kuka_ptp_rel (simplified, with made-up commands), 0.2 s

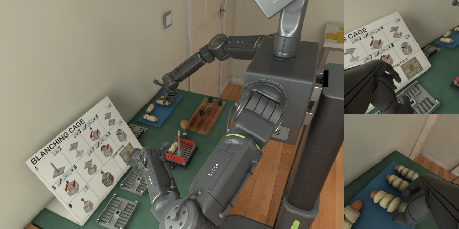R joints 77 32 -119 61 60 -58 144, 631 -317 38, 29 19 -94, 9 -98 -17, 13, tips 12 21 104, 13 57 105, 5 37 58, -8 34 53, -17 33 47. L joints 21 70 -50 123 34 -34 59, 448 204 130, 7 -36 -93, -98 17 -14, 18, tips 14 -18 91, 14 -61 92, 5 -36 62, -8 -34 55, -18 -33 50. Torso joints 850. Base. Camera 15 759 855, 38 -71 -59, -90 -44 -5

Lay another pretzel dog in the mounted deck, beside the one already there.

R: PTP_REL {A1 6.58, A2 5.68, A3 -2.73, A4 16.38, A5 -3.26, A6 -3.90, A7 4.08}
R: GRIP(0.4)
R: SET_middle({middle_x 0.0, middle_y 0.1, middle_z -1.7})
R: SET_ring({ring_x 0.1, ring_y -0.1, ring_z -1.0})
R: SET_little({little_x -0.5, little_y -0.2, little_z -1.0})
L: PTP_REL {A1 0.08, A2 0.16, A3 0.06, A4 0.23, A5 0.12, A6 -0.12, A7 0.06}
L: GRIP(18.5)
SET_torso({t1 -1.3})
